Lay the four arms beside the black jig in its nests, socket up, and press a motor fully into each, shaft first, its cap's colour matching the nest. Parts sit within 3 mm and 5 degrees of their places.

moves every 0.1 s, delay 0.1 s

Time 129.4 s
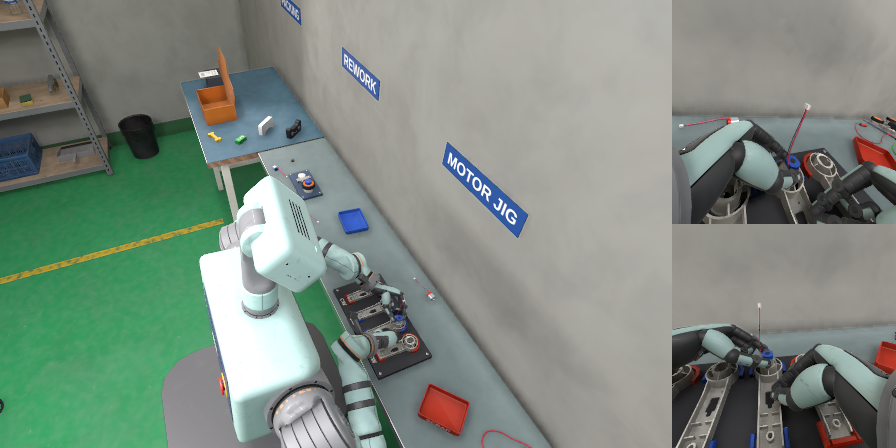C544 R537761410507571570600499490000t512535604i515541605m506538552e522748310 L546758418521549415405492471006t513473604i513447605m506462553e449724479

hold
Lt500495499i501506499
Lt501498500i501502500
Lt501500500i500499500
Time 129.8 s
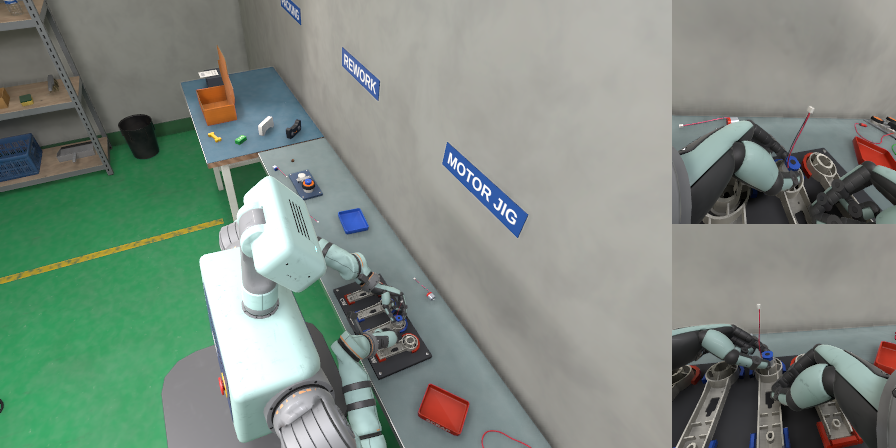C544 R537761410507571570600499490000t512535604i515541605m506538552e522748310 L546758418521549415405492471008t511475604i513447605m506462553e449724479

Lt501501500i500499500
Lt501501500i500498500
Lt501502500i500498500
Lt500506500i500494500m500500501
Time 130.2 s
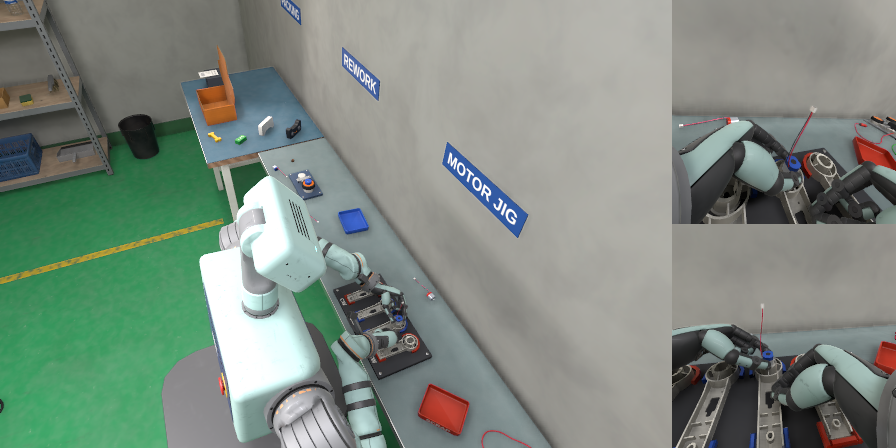C544 R537761410507571570600499490000t512535604i515541605m506538552e522748310 L546758418521549415405492471010t512476605i513445606m506462553e449724479

Lt500506500m500501504
Lm500502506
Li500499500m499501506
Lm499500505
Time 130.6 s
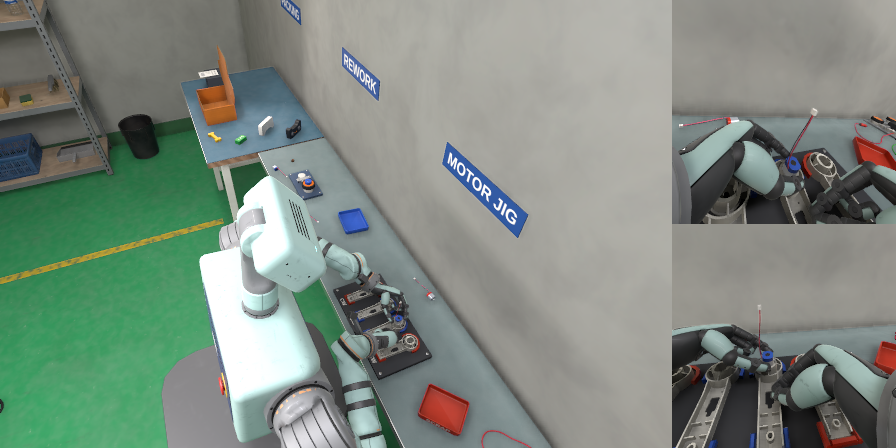C544 R537761410507571570600499490000t512535604i515541605m506538552e522748310 L546758418521549415405492471018t512481605i513439606m506463558e449724479

hold
hold
Lm500500501
Lm500500501
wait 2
R500495495t502510496i501491496m500500501 L498494506
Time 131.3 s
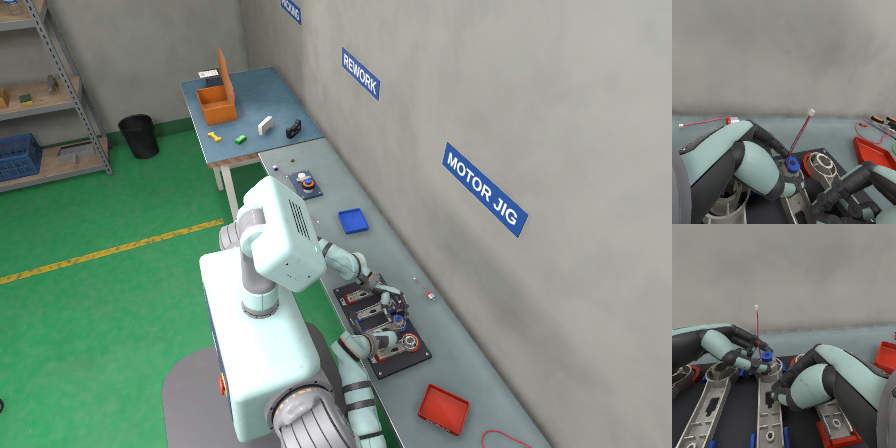C544 R537761410507571570600499490000t512535604i515541605m506538552e522748310 L546758418521549415405492471018t512482605i513439606m505463562e449724479

R501485491t501495500i499506500m500499504 L496488514
R506475491494499497500t501479501i498523501m500499508 L495484520
R512471492487498494500t501473501i498524501m499500507 L493481525501498500500e495466520
R520477497479496491500i498524500m499500505 L492479532502491501500e480481510
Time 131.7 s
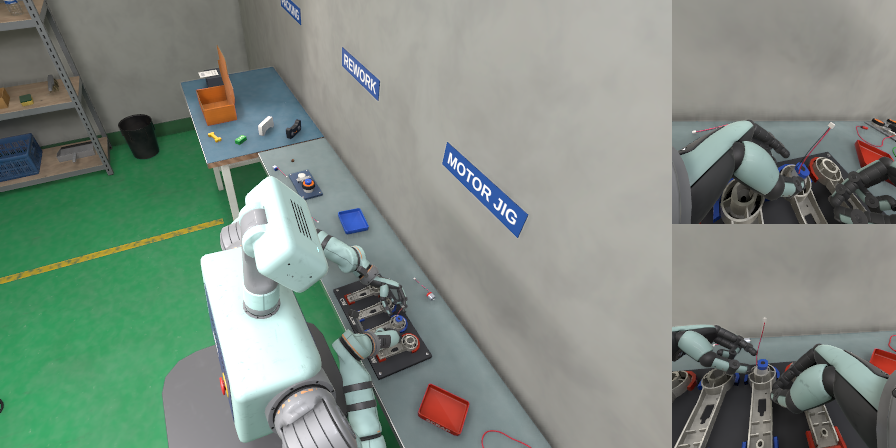C544 R538756407508574567600498491000t512530604i514547605m506536556e521749310 L545754424521549416405492471018t512482605i513439606m505463562e448717484

R528484501472494488500m500500503 L492478538502483501500
R532486503468492487500m500500502e520486533 L492478544503475501500
R533487503468492489500i500502500e523483533 L492478548505469501500
R534488503467492491500m500500501e522481531 L492478550505466501500
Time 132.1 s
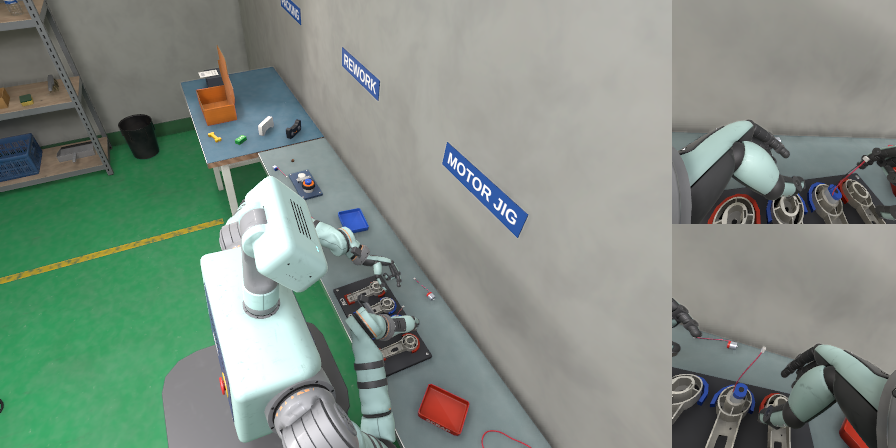C544 R550749406517592535598480505032t512509605i513570605m505536562e526745322 L542745441539552424414492450018t512482605i513439606m505463562e435714484

R534488503467491493500e521479530 L493478550505465501500
R534488503468490496500e523476527 L493478550505466502500
R534489502469490497500e523474523 L494479547505467501500
R530490502472490498500e521474519 L495482541505471501500
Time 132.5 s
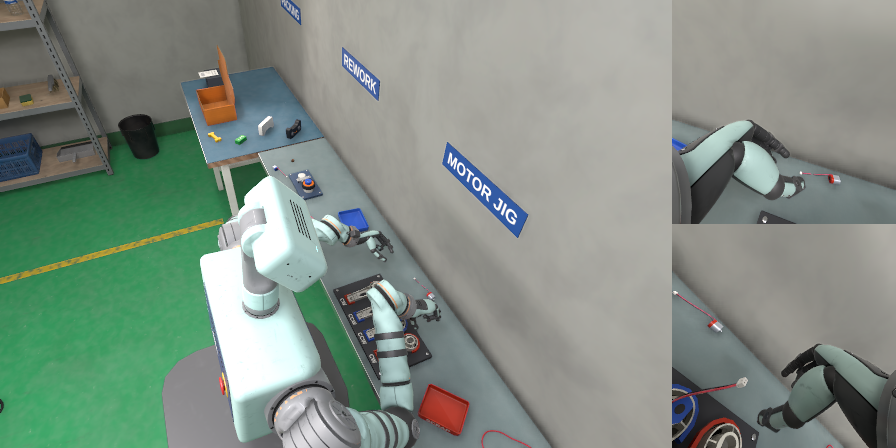C544 R566744407525596489593479530033t512508605i513571606m505536562e536736335 L540736465568559456449495414018t512482605i513439606m505463562e426725475

R525492502477491500500 L495484533504476501500
R517494501484494500500 L497488523503482500500
R510495499490496500500 L498492515502488500500
R504497499495498500500 L499495507
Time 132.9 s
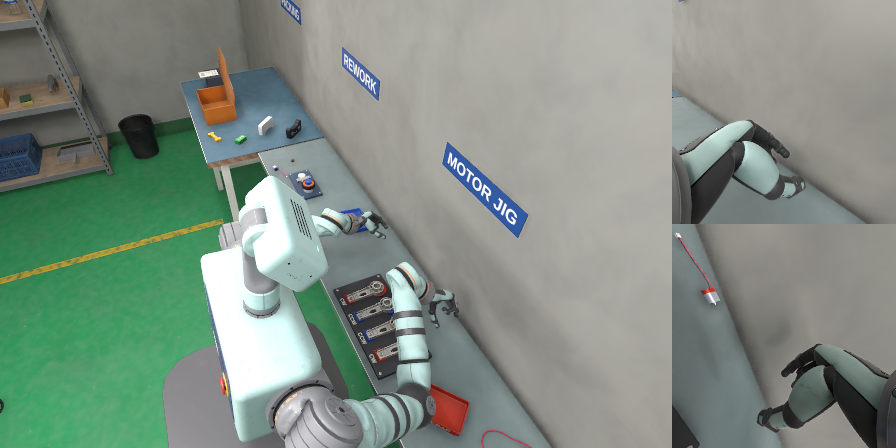C544 R577741407530586459588492547033t512508605i513571606m505536562e543726342 L539730481578561486482500402018t512482605i513439606m505463562e431731470

R501498499 L499498501500498500500
hold
hold
hold
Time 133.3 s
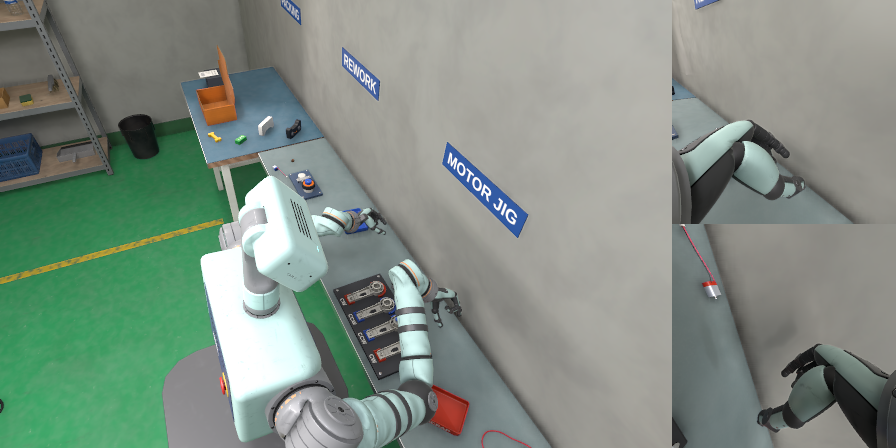C544 R578741407531584456587494549033t512508605i513571606m505536562e544725343 L538729483579561490488500401018t512482605i513439606m505463562e432732470

hold
R500499498
hold
R499499498
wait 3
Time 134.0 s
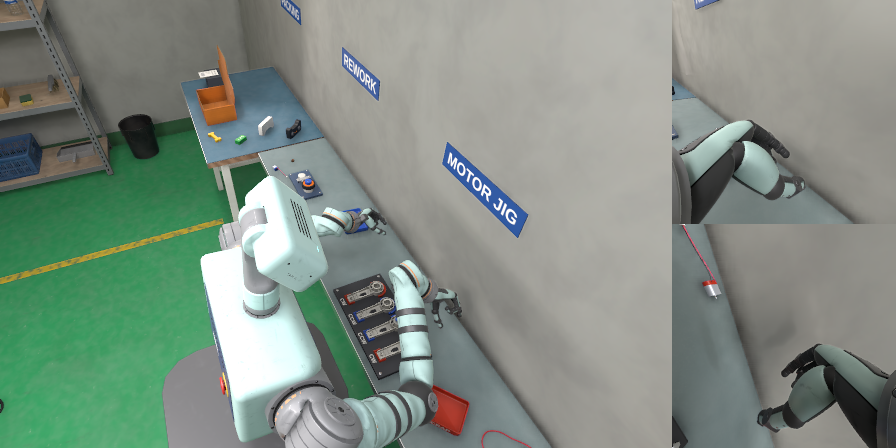C544 R578741407531584456587494549033t512508605i513571606m505536562e544725343 L538729483579561490488500401018t512482605i513439606m505463562e433732470

B500504500
B500515501
B501530502
B501543502
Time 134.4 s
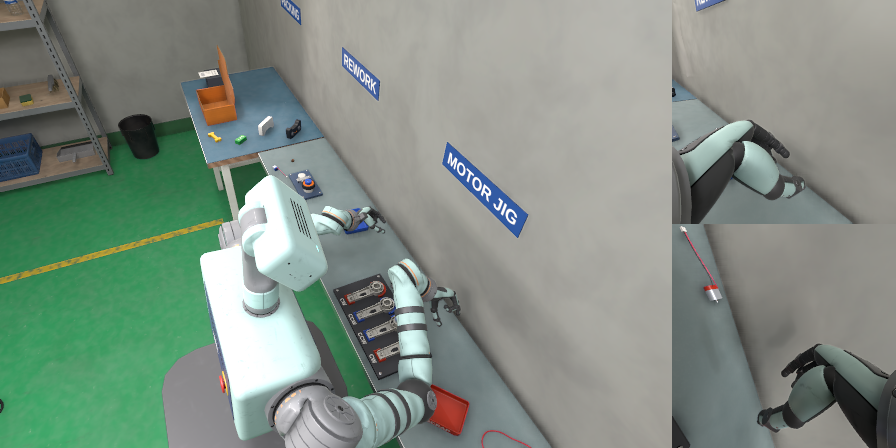C544 R577741409530585457587494549033t512508605i513571606m505536562e543725346 L537729486578561491488501401018t512482605i513439606m505463562e431732472

B501552503
B502556503
B502553503
B501546503
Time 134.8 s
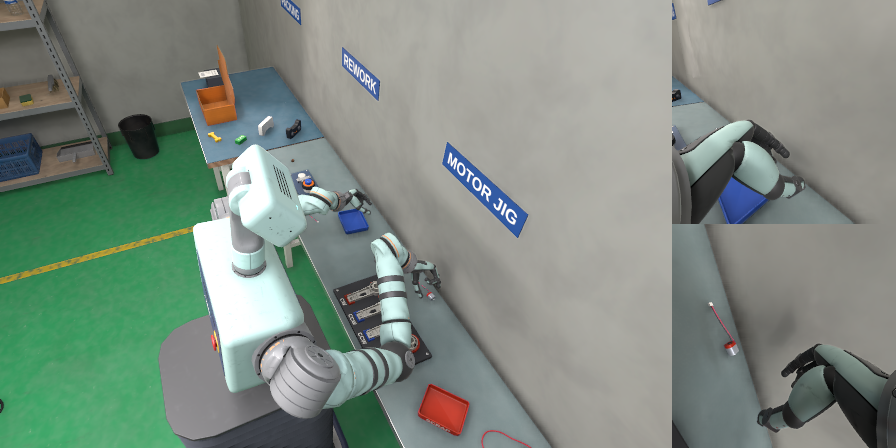C544 R567741434531584456587494550033t512508605i513571606m505536562e535725366 L526730510579561491489500401018t512482605i513439606m505463562e422732492

B501536502
B501522501
hold
hold
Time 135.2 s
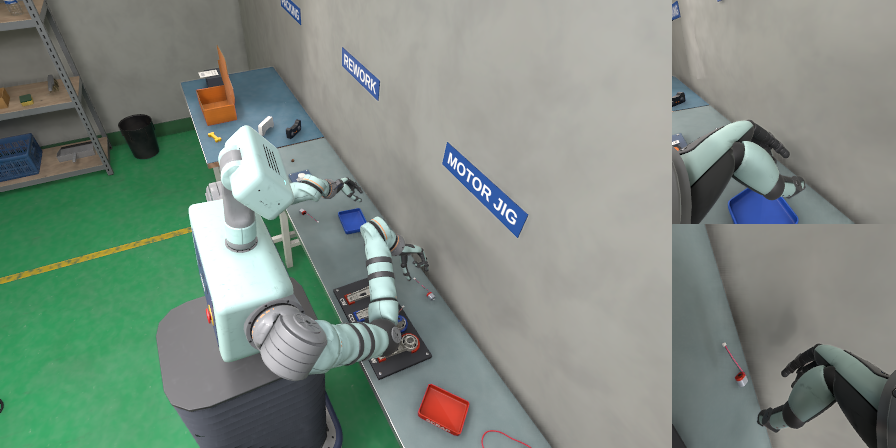C544 R562741447531584456586494550033t512508605i513571606m505536562e530725381 L521730523579561491489500401018t512482605i513439606m505463562e416732506

hold
hold
hold
L498500502500500500500
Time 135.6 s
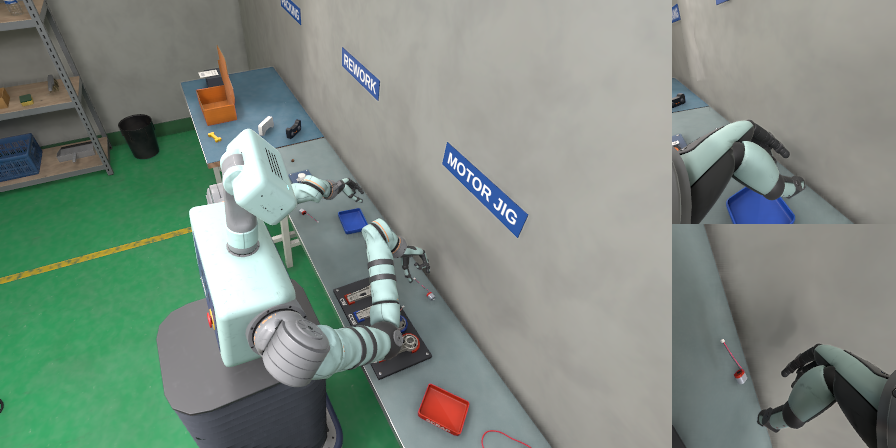C544 R563741445531585457586494550033t512508605i513571606m505536562e529725381 L522729521579561492489501401018t512482605i513439606m505463562e416732506

hold
hold
L500497497
hold
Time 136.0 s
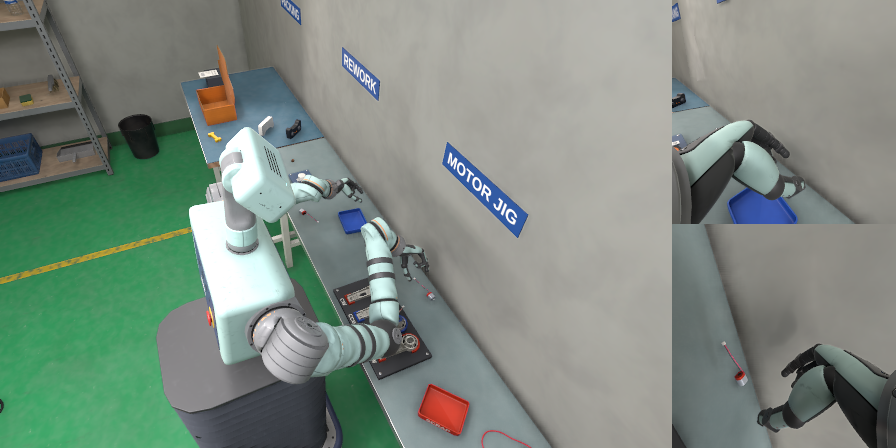C544 R563741446531584456586494550033t512508605i513571606m505536562e529725382 L521729522579561492489501401018t512482605i513439606m505463562e416732507

R501499500
R506502502
R512506503
R516510504
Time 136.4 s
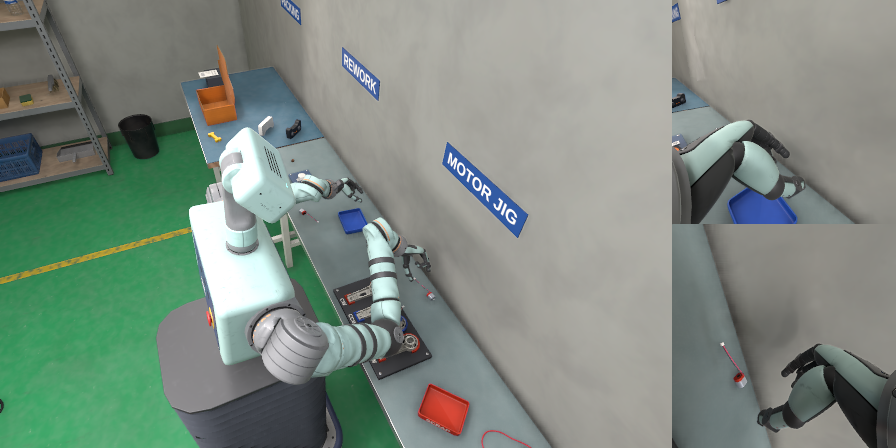C544 R565742447531584456586494550033t512508605i513571606m505536562e530724382 L521729522579561492489500401018t512482605i513439606m505463562e416732507

R515511504
R508509502
R502507499
R500504498
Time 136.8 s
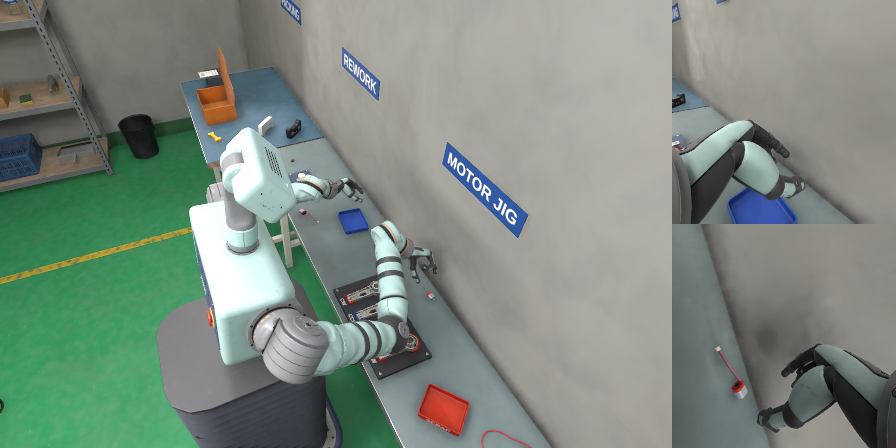C544 R570747449531584456586494550033t512508605i513571606m505536562e533720382 L521729522579561492489500401018t512482605i513439606m505463562e416732507

R499501499
hold
hold
hold
hold
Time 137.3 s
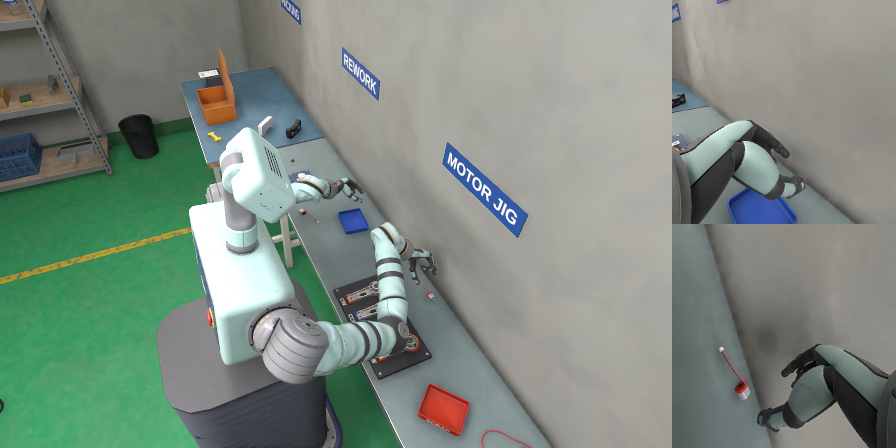C544 R570748449531584456586494550033t512508605i513571606m505536562e533720382 L521729522579561492489501401018t512482605i513439606m505463562e416732507

hold
R501507497
R502516495
R503523493501499500500e504501492
R504526493
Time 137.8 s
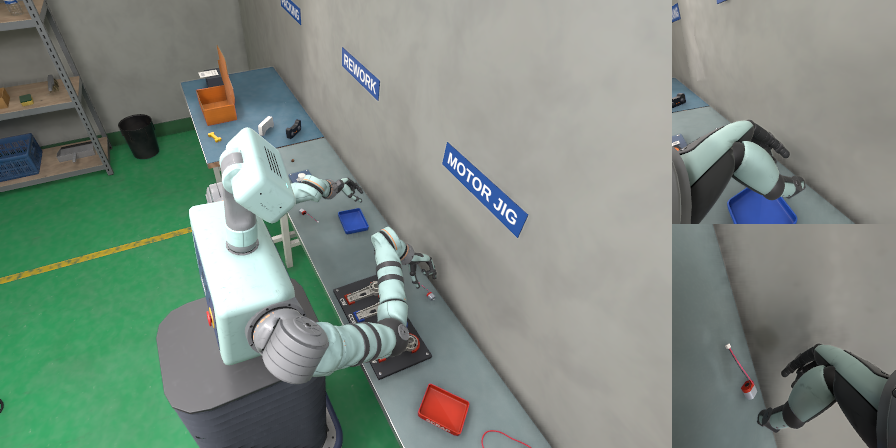C544 R570753448531584457586494550033t512508605i513571606m505536562e533721381 L521729522579561492489500401018t512482605i513439606m505463562e416732507

R505524492
R505519492
R503513493
R502509493
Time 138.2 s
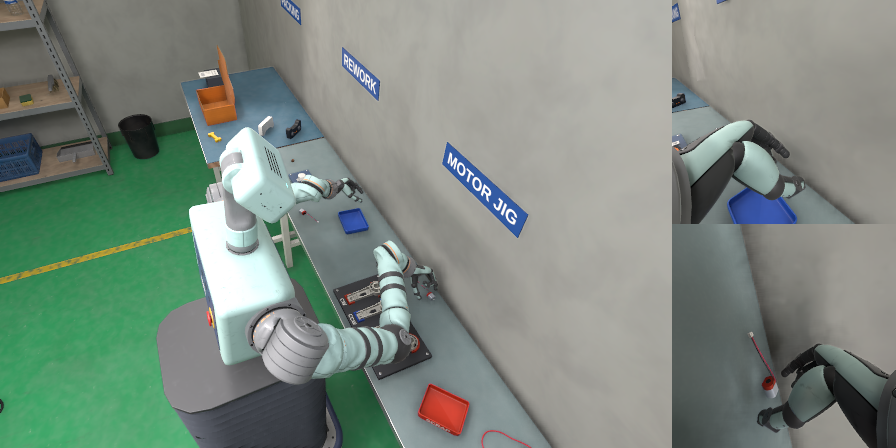C544 R573764445532585457586493551033t512508605i513571606m505536562e534722377 L521729522579561492489501401018t512482605i513439606m505463562e416732507

R500505494
R497502495
R494500495
R493499495
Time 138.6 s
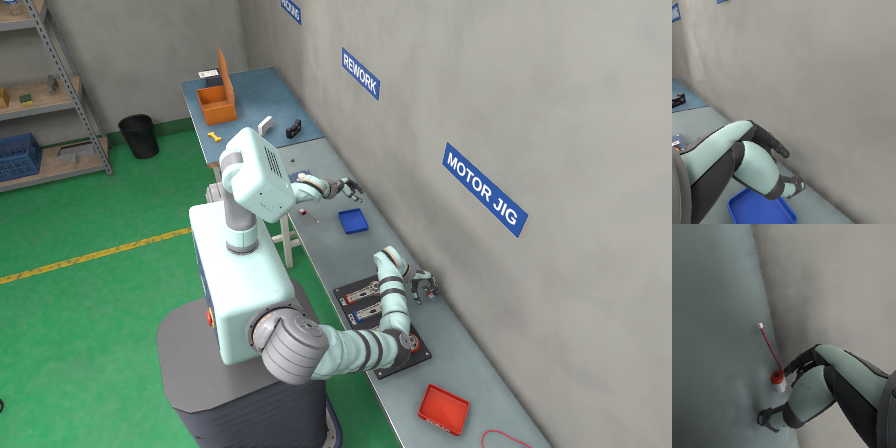C544 R572766443532585457586493551033t512508605i513571606m505536562e534724375 L521729522579561492489501401018t512482605i513439606m505463562e416732507

R492499495
R492499494t501500500
R493499495
R494499495
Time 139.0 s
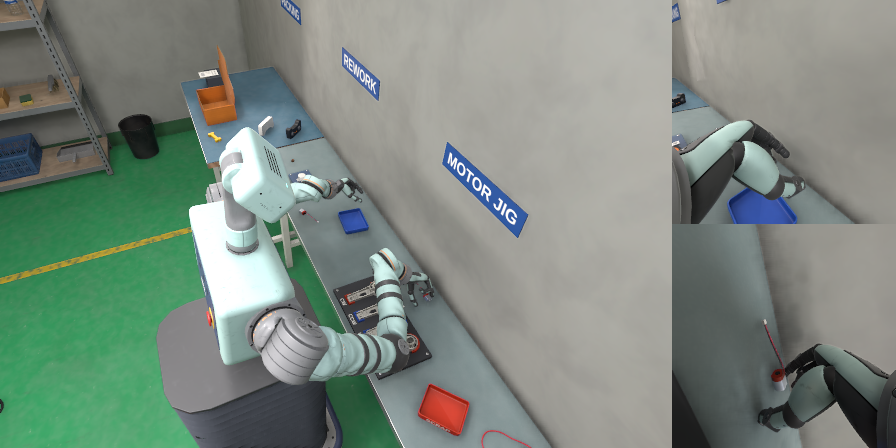C544 R569766441532585457586493551032t512509605i513571606m505536562e533726373 L521729522579561492489500401018t512482605i513439606m505463562e416732507

hold
R498499498
Rt501498500
hold
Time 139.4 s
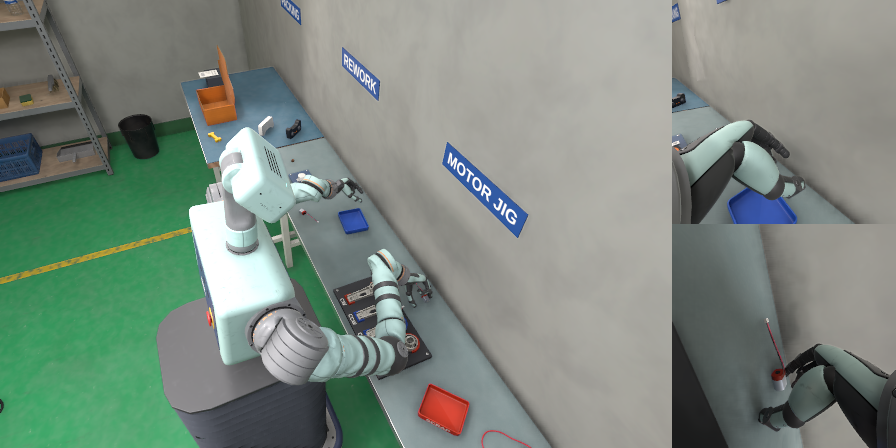C544 R568766440532585457586494551032t512509605i513571606m505536562e532727372 L521729522579561492489501401018t512482605i513439606m505463562e416732507

Rt502498500
Rt502497500
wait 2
R502499501500503501500t501504500i500496500e502496507
R504499504499505502500
R506499506499506502500t501505500i500496500
R506499506499506502500t501505500i500495500
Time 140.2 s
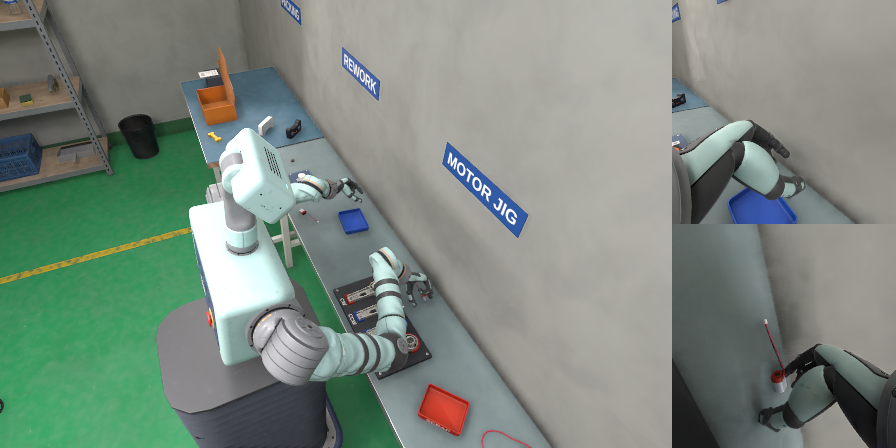C544 R569766441528585455588495547030t512510604i513568606m505536562e532726375 L521729522579561492489501401018t512482605i513439606m505463562e416732507

R505499505499505502500i500495500
R504499504499504502500t501504500
R502499502499503501500t501502500i500497500
Rt501506499i501493499m500500499
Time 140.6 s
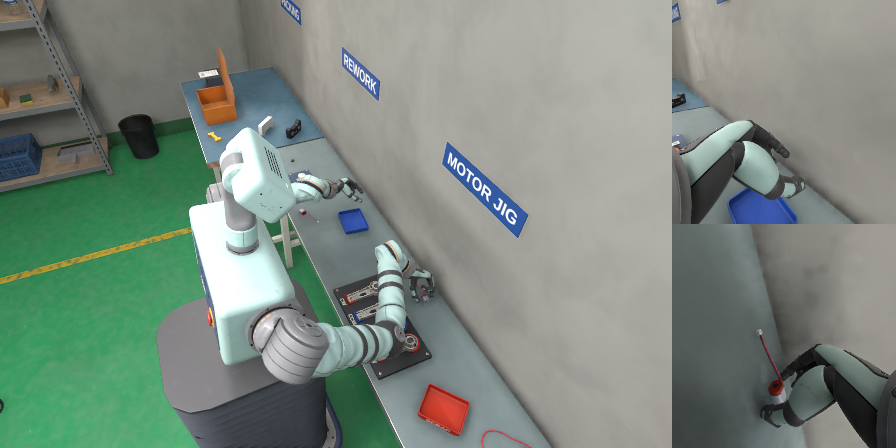C544 R571767444522585451592500540023t512514604i513563606m505536562e531723381 L521729522579561492489501401018t512482605i513439606m505463562e416732507

Rt501511498i501488497m500500497
Rt501514498i502486497
Rm500500497
Rt501508499i501493499m500500497
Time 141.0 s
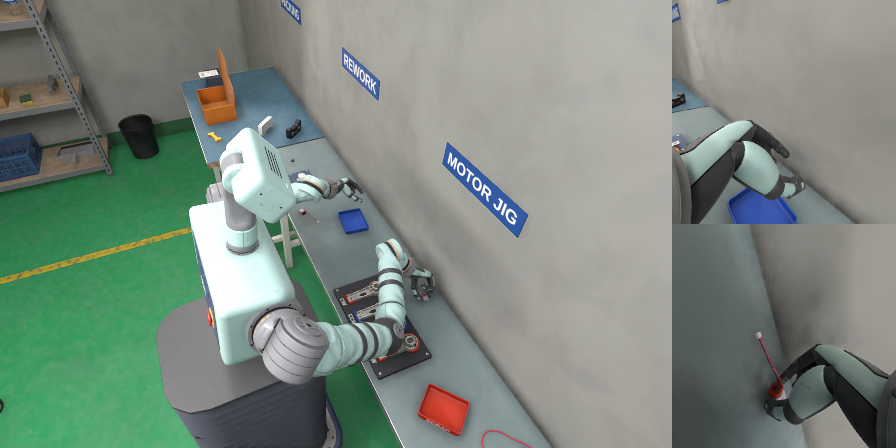C544 R571767444521584451592500539009t513523603i514553603m505536560e531723382 L521729522579561492489500401018t512482605i513439606m505463562e416732507

Rt500505499i500496499
Rt500501500i499498500m500500497
hold
Rt500503500i500497500m500500498
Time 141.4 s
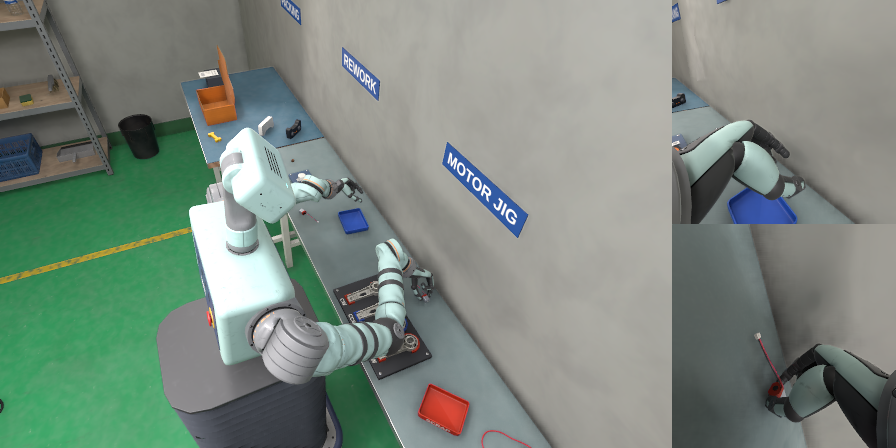C544 R571767444521584451592500539009t513523604i513553604m505537557e531723382 L521729522579561492489500401018t512482605i513439606m505463562e416732507

Rm500501498
Rt501505499i501496499m500501499
Ri501495499
R500497499
R499489499
R498479499502500501500
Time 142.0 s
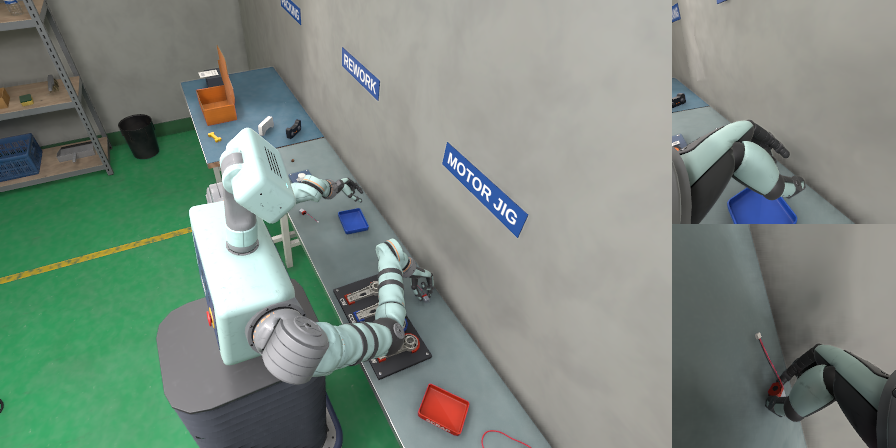C544 R571766444521584451592500539009t513524604i513552605m505537555e531723382 L521729522579561492489501401018t512482605i513439606m505463562e416732507

R496469494507502505500
R494463486513504510500t500506499i500494499e503507482
R492467476519506515500t500507499i500493498m500500499e501514472
R491474467525508519500t500508498i501491497e502517462
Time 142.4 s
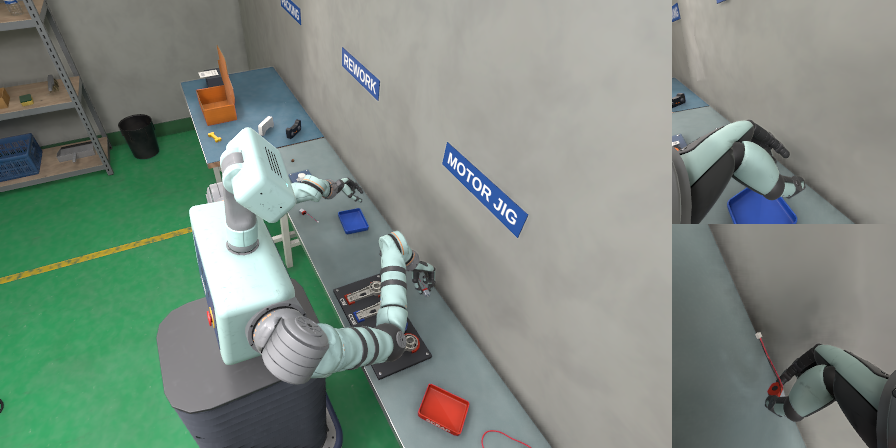C544 R569755442513591460593503537008t513524604i513552605m505537555e532725377 L521729522579561492489500401018t512482605i513439606m505463562e416732507

R491480462528509520500t501510498i502490497e498520456
R490482460529509519500t501511497i502489496m500500499e489522455
R488485458530508518500t501513496i502488496
R486488456531508517500
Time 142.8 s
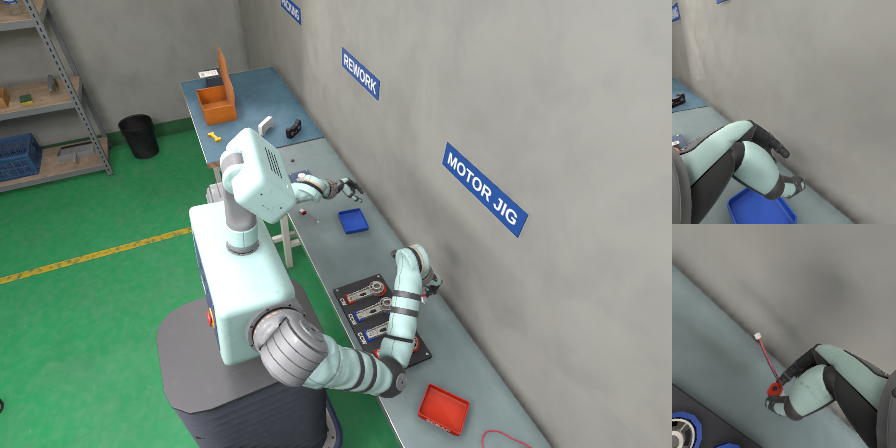C544 R565746428482598500594517530008t513524604i513551605m505537554e530734359 L521729522579561492489500401018t512482605i513439606m505463562e416732507

R484492453531506517500t501513496
R484498451530504516500i502487496e453523452
R486509458525502512500
R489520469519501509500
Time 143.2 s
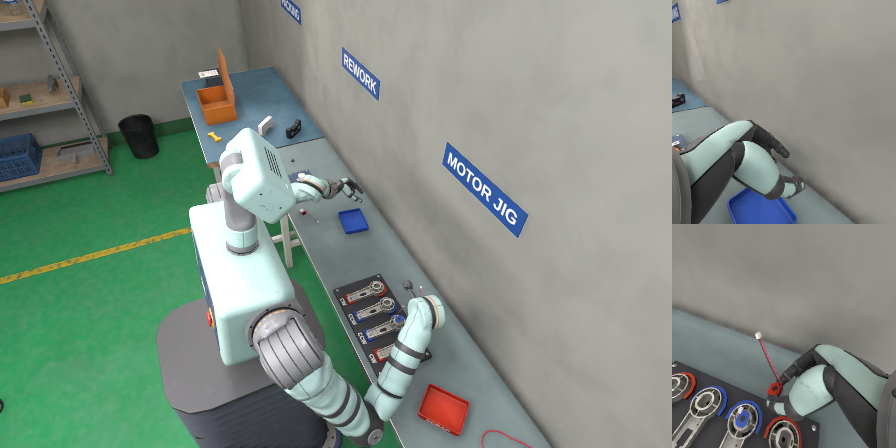C544 R558742410462580545591526531007t513525604i513552605m506537553e514745336 L521729522579561492489501401018t512482605i513439606m505463562e416732507

R494521483510501505500
R498517494
R499510499t501510497i502489496
R499505500500500500500t501506499i501493498
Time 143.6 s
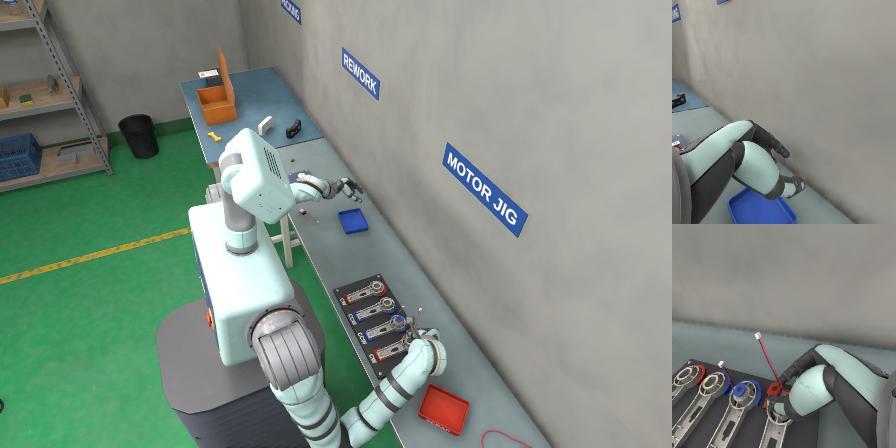C544 R555750402456568559590527535007t513525604i513551605m506537553e499749330 L521729521579561492489501401018t512482605i513439606m505463562e416732507

Rt500505499i500494498
Rm500500501
hold
hold
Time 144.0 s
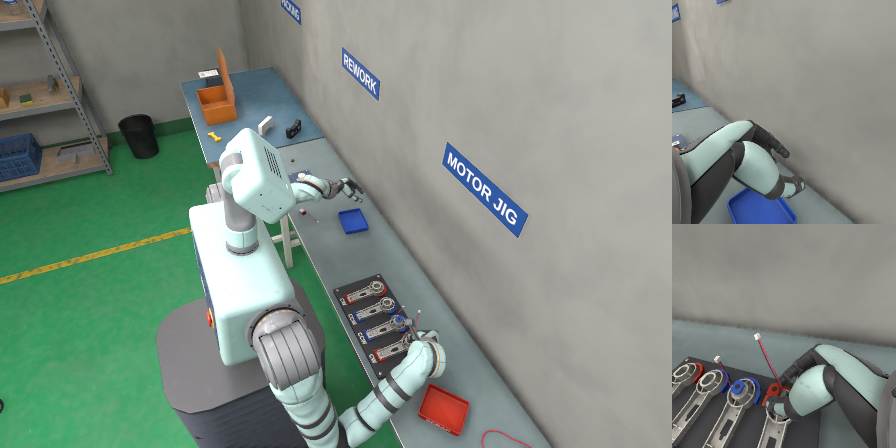C544 R555752402456568559590527535008t513524604i513551605m506537553e498750331 L521729522579561492489501401018t512482605i513439606m505463562e416732507

hold
hold
hold
R499498500
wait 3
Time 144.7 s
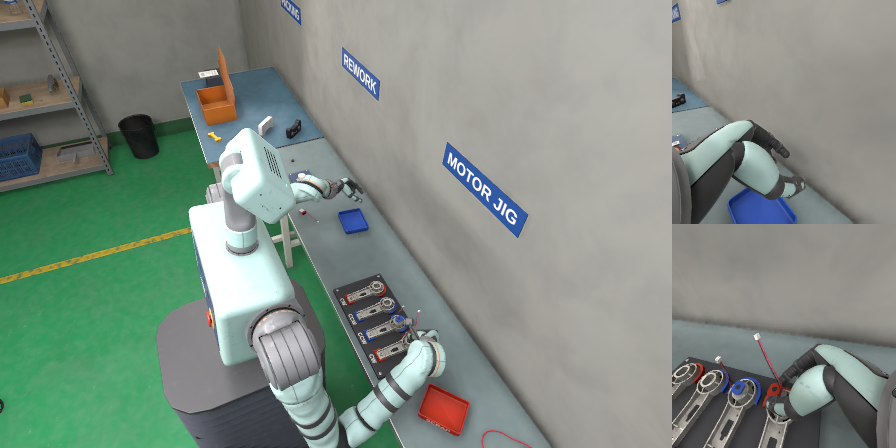C544 R555752402456568559590527535008t512524604i513551605m506537554e498749331 L521729522579561492489501401018t512482605i513439606m505463562e416732507

R500505499500502500500
R500510499500503499500e488504507
R500509499
R500506499
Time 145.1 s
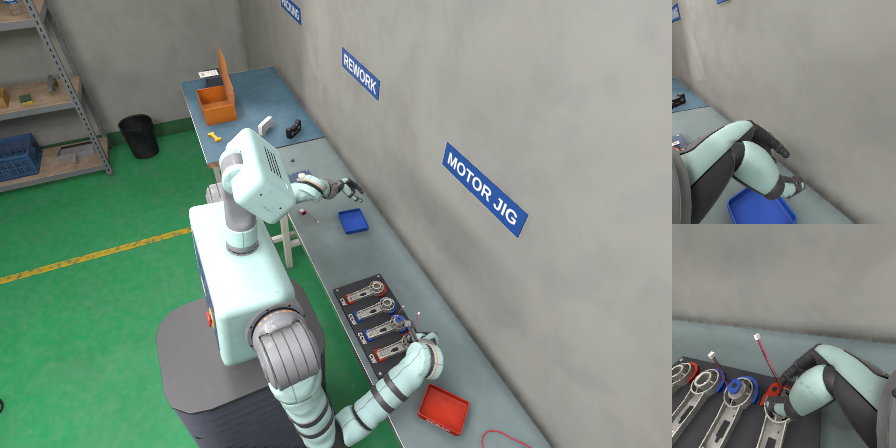C544 R555755402458568560591527533008t512524604i513551605m506537554e495750332 L521729522579561492489501401018t512482605i513439606m505463562e416732507

R500502501
R500500502501499500500 L500499499
R501499502502498501500
R501499501503498501500
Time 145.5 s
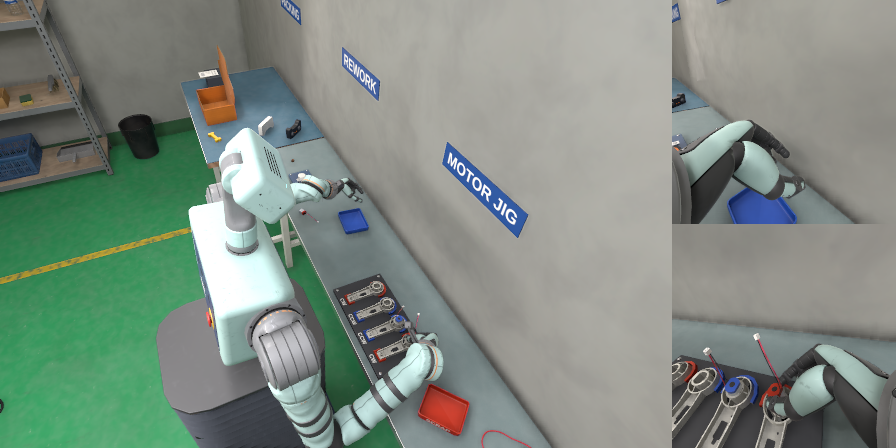C544 R555756403458568560590527534008t512524604i513551605m506537554e495751333 L521729522579561492489501401018t512482605i513439606m505463562e416732507

R500500499510498498500
R498500497518497496500e480503497
R498501494521498493500t501507498i501494498m500500501e478502493
R498501494519500491500i501495499e479501491
